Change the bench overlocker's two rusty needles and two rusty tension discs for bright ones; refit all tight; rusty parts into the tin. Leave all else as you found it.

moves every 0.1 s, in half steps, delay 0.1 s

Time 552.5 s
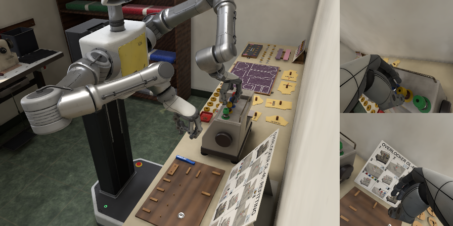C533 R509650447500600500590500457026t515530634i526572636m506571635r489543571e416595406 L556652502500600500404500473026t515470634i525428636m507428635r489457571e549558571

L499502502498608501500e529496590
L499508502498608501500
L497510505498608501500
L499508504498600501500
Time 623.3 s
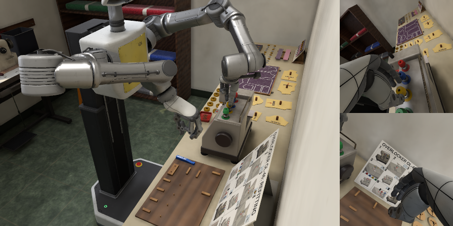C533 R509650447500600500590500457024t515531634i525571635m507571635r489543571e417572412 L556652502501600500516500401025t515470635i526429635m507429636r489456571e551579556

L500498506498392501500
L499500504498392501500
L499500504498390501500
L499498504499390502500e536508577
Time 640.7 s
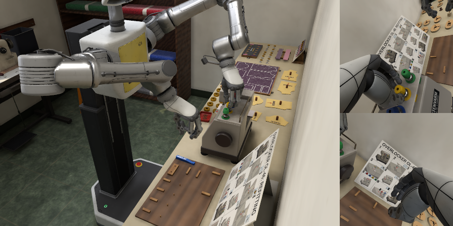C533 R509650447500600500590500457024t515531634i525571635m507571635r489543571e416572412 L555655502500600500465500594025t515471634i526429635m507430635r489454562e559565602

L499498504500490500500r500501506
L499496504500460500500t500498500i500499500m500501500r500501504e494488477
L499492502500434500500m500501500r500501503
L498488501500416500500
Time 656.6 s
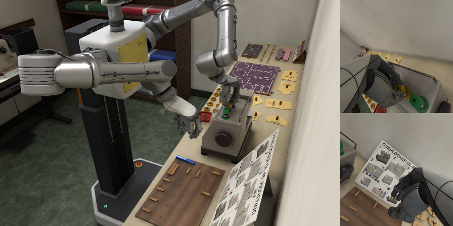C533 R509650447500600500590500457024t515531634i525571635m507571635r489543571e417572412 L555655502500600500407500464013t516465634i526435635m506437635r489453560e548560568

L501496502498606501500t500473490
L501496502498608501500t500473490e532496595
L501498502498610501500t500474490
L500498500498606501500t500474490
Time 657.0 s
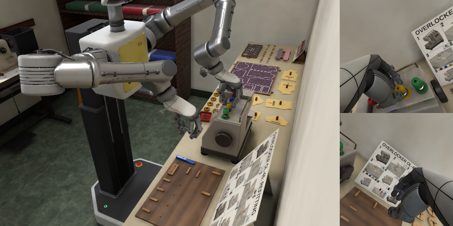C533 R509650447500600500590500457024t515531634i525571635m507571635r489543571e417572412 L555655503500600501410500543011t516464634i527435635m506438635r489453560e555559587

L500498500499596502500t500474490e527526584
L498498501499586502500t500474490i497515495e517522564
L498496499496566501500t500474490i496516494
L495496497497534503500t500474489i496519493
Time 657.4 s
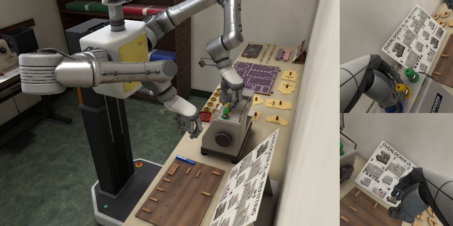C533 R509650447500600500590500457024t515531634i525571635m507571635r489543571e416572412 L556655503501600501457500590009t516463634i527433636m506442634r489453560e559564602

L493496496499510502500t499474490i496520493m500505498
L493496496t499474490m500504498
Lt499473489
Lt499485495i499512496m500502499
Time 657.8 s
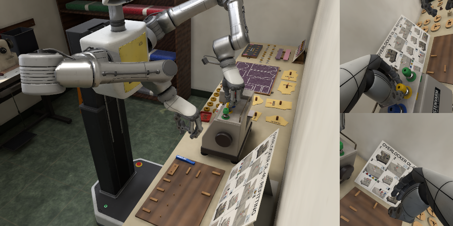C533 R509650447500600500590500457024t515531634i525571635m507571635r489543571e416572412 L556655503501600500465500594009t516463634i525433636m506443634r489453560e560565603

Lt500499500i500501500m500500499
Lt500501500i500499500m500499500
hold
Lt500500499i500499500m500498500
hold
Lt499504500i500496500m500493500
Lt499506500i500494499m501485501r500502505
Li501496499m502482501r500503507
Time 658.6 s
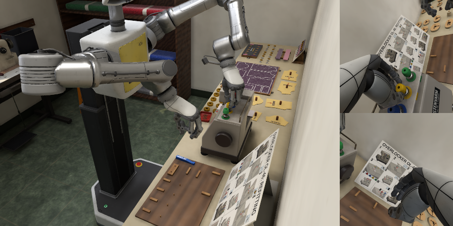C533 R509650447500600500590500457024t515531634i525571635m507571635r489543571e416572412 L556655503501600500466500594016t516467634i525429636m505441633r489453560e560565603

Lt500502500i501499499m502484501r500503508
Li501502500m501496501r500501506
Li500502500m500502501r500501504
Lm500505501
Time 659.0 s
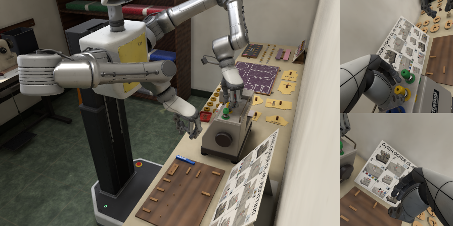C533 R509650447500600500590500457024t515531634i525571635m507571635r489543571e416572412 L555655502500600500465500594029t515471634i526427635m507424635r489456569e560565602

hold
Lr500500501
L499492502
L499476502
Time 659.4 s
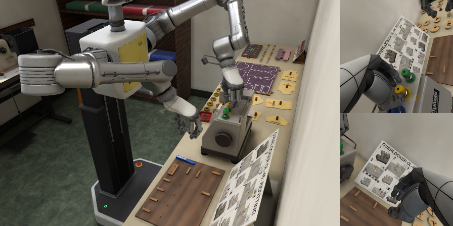C533 R509650447500600500590500457024t515531634i525571635m507571635r489543571e416572412 L555655502500600500465500594026t515470634i526428635m507428635r489457571e560565603

L499464504
L497460505
L499468502
L499482502
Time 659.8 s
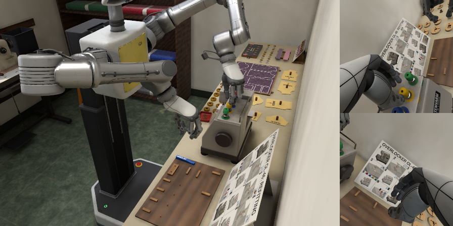C533 R509650447500600500590500457024t515531634i525571635m507571635r489543571e416572412 L555648502500600500465500594026t515471634i526428635m507428635r489457571e558562605

L499494502
Le499498496
hold
hold
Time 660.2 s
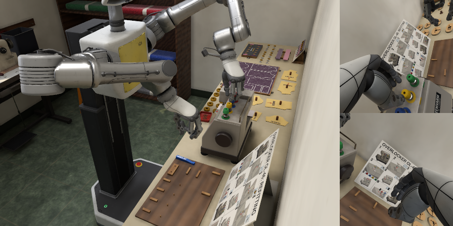C533 R509650447500600500590500457024t515531634i525571635m507571635r489543571e416572412 L556647502500600500465500594026t515471634i526428635m507428635r489457571e558561605

L497482526500490500500t499504500i500496500m500496500
L495462551500480500500t499507500i500493500m500492500
L494450568500476500500t498510500i500490500m500489500
L494448576500474500500t498510500i500490500m500489500
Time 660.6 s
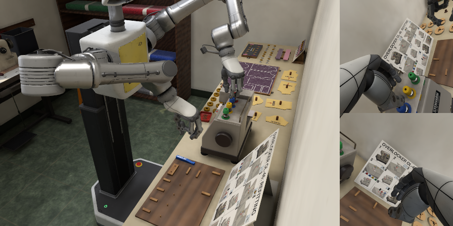C533 R509650447500600500590500457024t515531634i525571635m507571635r489543571e416572412 L555642509500600500456500590036t514475634i526423635m507423635r489457571e554556613

L498454585500472500500i500493500e466466574
L502464593500472500500e466476580
L503474603502474501500e467492590
L505484611502478501500t500501500e467504598
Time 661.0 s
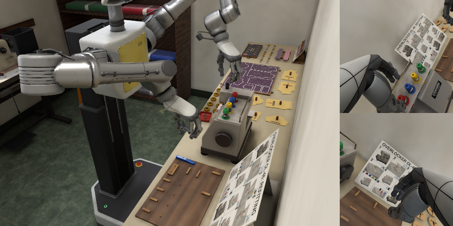C533 R509650447500600500590500457024t515531634i525571635m507571635r489543571e416572412 L555633527500600499439501579053t513483634i526415635m507414635r489457571e546550632

L508488612502478499500e463514601
L509488609502478499500e461522602
L507490610502478501500e455530601
L507490608502478501500e452536598
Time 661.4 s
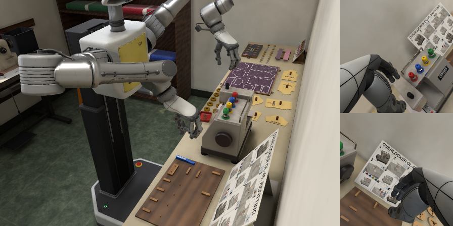C533 R509650447500600500590500457024t515531634i525571635m507571635r489543571e416572412 L557630550500600499427501568053t513484634i526415635m507414635r489457571e537555655

L505490596502482501500e453538585
L504492576502486501500
L501496543502492499500
L502498514502496499500
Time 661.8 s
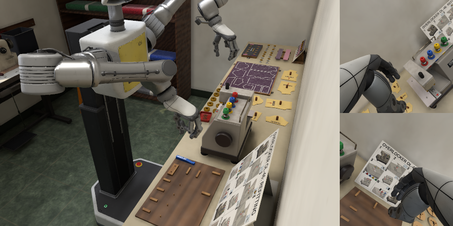C533 R509650447500600500590500457024t515531634i525571635m507571635r489543571e417572412 L558629569500600499419501559053t513484634i526415635m507414635r489457571e529562670

L500498500
hold
hold
hold
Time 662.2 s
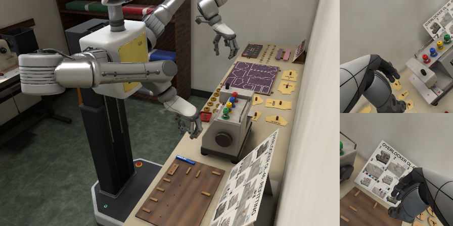C533 R509650447500600500590500457024t515531634i525571635m507571635r489543571e417572412 L559629569500600500418500558053t513484634i526415635m507414635r489457571e529562670

hold
hold
L498498501
hold
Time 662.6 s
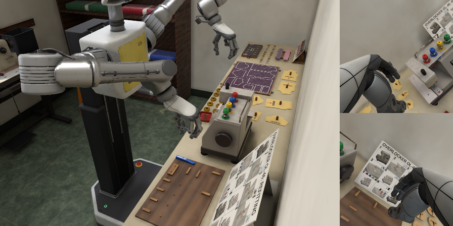C533 R509650447500600500590500457024t515531634i525571635m507571635r489543571e417572412 L559628569500600500418500558053t513484634i526415635m507414635r489457571e529562670

hold
hold
hold
hold
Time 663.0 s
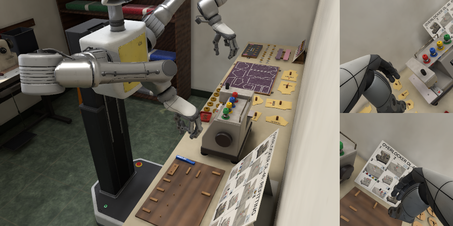C533 R509650447500600500590500457024t515531634i525571635m507571635r489543571e417572412 L559628569500600500418500558053t513484634i526415635m507414635r489457571e529562670

hold
hold
hold
hold
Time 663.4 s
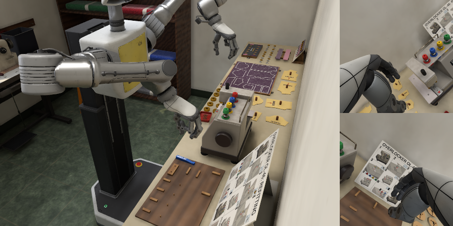C533 R509650447500600500590500457024t515531634i525571635m507571635r489543571e417572412 L559628569500600500419500558053t513484634i526415635m507414635r489457571e529562670

done
